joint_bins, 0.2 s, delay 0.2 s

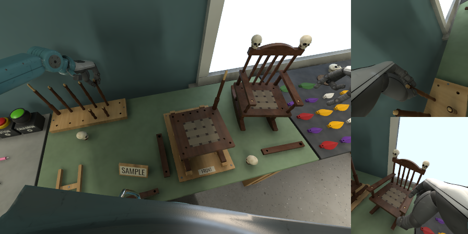R joints 41 55 -19 65 89 -71 -16, 525 -444 1048, -8 42 -90, 98 18 -1, 39, tips 15 9 124, 15 84 125, 6 44 75. L joints 64 55 -78 66 78 -36 2, 580 417 945, 0 0 -100, -99 17 0, 5, tips 15 -37 125, 24 -56 126, 6 -58 125. Torso joints 417. Base. Camera 106 8 1460, 55 6 -84, 12 -99 0

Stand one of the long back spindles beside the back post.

128 128 128 128 128 128 128 105 128 128 128 128 128 128 128 128 128 133 133 130 136 126 121 132 0 128 128 128 128 128 128 128 128 128 128 128 128 128
